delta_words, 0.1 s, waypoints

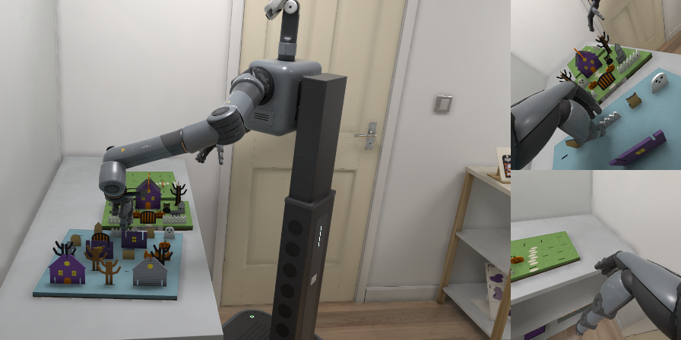R -139 686 2140, -19 85 -50, -86 10 50, 96, tips 17 -13 122, 29 106 123, 6 107 125, -18 107 121. L -348 702 1465, 0 100 4, 7 4 -100, 20, tips 17 -29 123, 25 -65 125, 6 -65 125, -13 -40 67. Base. Camera 764, 3 32 95, 100 -9 0

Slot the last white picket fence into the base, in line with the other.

R left 1 near 1 tipaway 0t500500500 L down 7 away 1 tipaway 0 close 6t500496500i500504500m500505500r500500500 B500500500
